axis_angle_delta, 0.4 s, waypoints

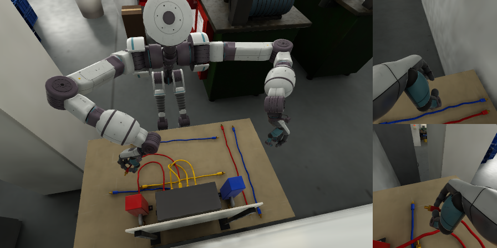R 686 -325 99, 43 -23 -87, -58 -81 -6, 1, tips 24 41 133, 27 71 135, 9 55 79. L 732 475 201, 49 -36 -80, 0 -91 41, 16, tips 24 -32 134, 25 -84 135, 9 -55 93. Base. Camera 1072 -98 1069, -54 13 -83, 19 98 3

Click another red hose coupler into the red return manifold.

right position: 5.8 4.1 3.7; rotation: 0.13 -0.03 0.99 25.4; gripper: 0.0; thumb: 0.3 1.8 -1.0; index: 0.4 -1.9 -1.1; middle: 0.0 0.0 -0.1
left position: 0.0 0.0 0.0; rotation: 0.52 -0.24 -0.82 0.3; gripper: 1.7; thumb: 0.0 0.1 0.0; index: 0.0 0.0 0.0; middle: 0.0 0.0 0.0
base: 0.0 0.0 0.0
